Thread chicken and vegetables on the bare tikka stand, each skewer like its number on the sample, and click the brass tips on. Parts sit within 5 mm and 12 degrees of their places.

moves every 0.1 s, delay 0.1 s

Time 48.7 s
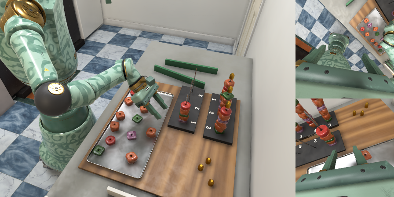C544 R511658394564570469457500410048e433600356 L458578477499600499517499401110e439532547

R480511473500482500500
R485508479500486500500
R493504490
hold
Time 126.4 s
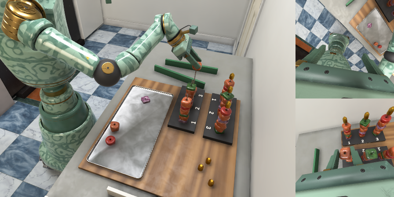C544 R551632439568571483475500403033e464611399 L458578477500600499517499401110e439532547

R500525500
R500531501
R499532501
R499529500
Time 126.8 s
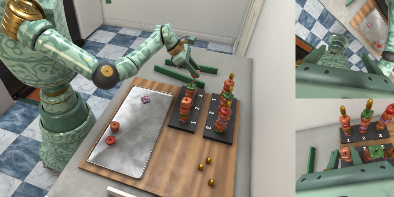C544 R551644439568571482475500403033e462615399 L458578477500600499517499401110e439532547

R499528500
R499527500
R499522500
R499514500
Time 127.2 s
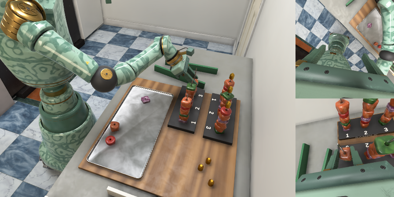C544 R551656439568571482475500403033e460618400 L458578477500600499517499401110e439532547

hold
R499502500
hold
hold
R499499500500500500511
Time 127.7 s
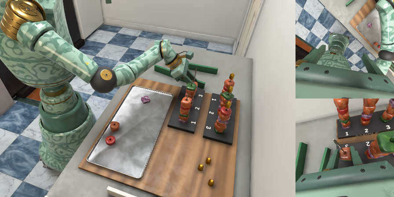C544 R551658439569571483475500403033e459620400 L458578477500600499517499401110e439532547

hold
hold
hold
R493499501
R482499501500498500500
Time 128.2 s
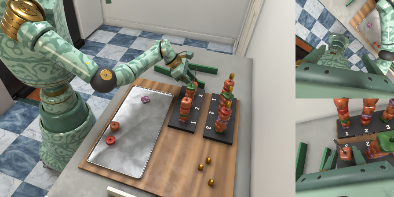C544 R551658439569571483475500403044e459620400 L458578477500600499517499401110e439532547

R469500500500494500500
R460500496500489500500
R454500493500484500500
R451502491500482500500
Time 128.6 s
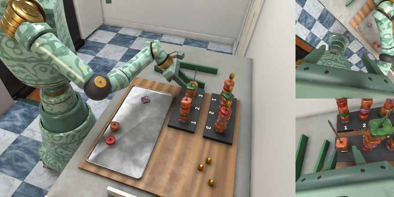C544 R540658439570571488483500401044e454622391 L458578477499600499517499401110e439532547

R450504490500481500503
R450505490500481500500
R451506490500481500500
R451507490500481500500
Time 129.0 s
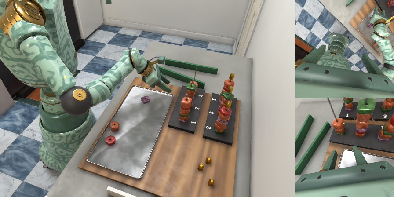C544 R519660435571570507510500400047e441618371 L458578477499600499517499401110e439532547

R454508491500482500500
R459508493500484501500
R471507496501488501500
R485504498
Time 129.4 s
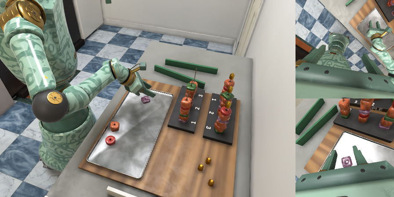C544 R501663432567571524534500406047e429608358 L458578477499600499517499401110e439532547

hold
hold
hold
hold
hold
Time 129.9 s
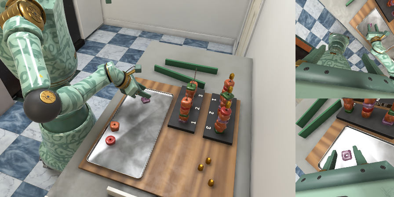C544 R497664431565571528538501408047e427606355 L458578477500600499517499401110e439532547

R500499501
hold
R500499500
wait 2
R500510500
R500520500
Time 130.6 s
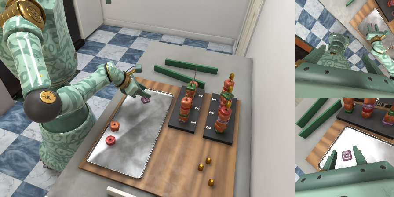C544 R497664431565571528538501408047e427606356 L458578477500600499517499401110e439532547

R499522501
R499518500
R499510500499500499500
hold
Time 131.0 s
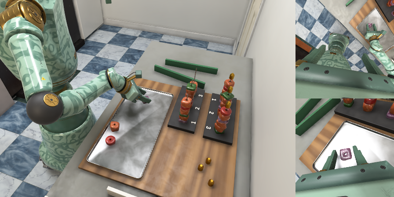C544 R497672431565571528538501408047e427610357 L458578477500600499517499401110e439532547

R499500501500500500500
R500499500500500500486
R500499500
R500499500500500500500
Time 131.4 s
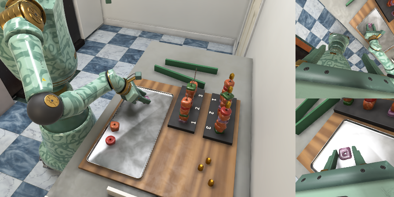C544 R497673431565571527539500408035e427611357 L458578477500600499517499401110e439532547

R499499500500500500497
hold
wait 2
R503489501500501500500
R507477502500502500500
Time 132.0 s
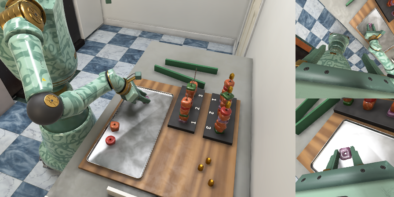C544 R497673431565571527538500408034e426611357 L458578477500600499517499401110e439532547

R515468502500506500500
R522465503500511500500
R528463504500515500500
R532463505500516500500
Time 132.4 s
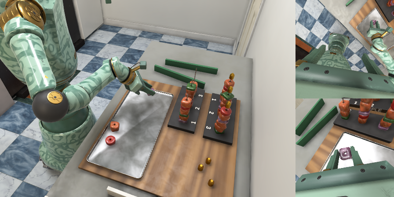C544 R504659432568571520528500404034e430609359 L458578477500600499517500401110e439532547

R534464505500516500500
R536465505500516500500
R538467506500516500500
R539470506500516500500
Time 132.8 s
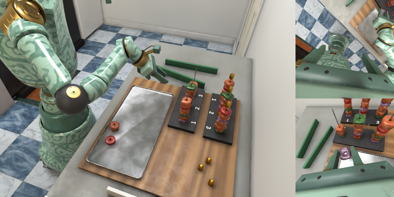C544 R519645434571571504505500400034e442612368 L458578477500600499517500401110e439532547

R541473506500516500500
R542477506500516500500
R542481507499516500500
R540486507499515499500
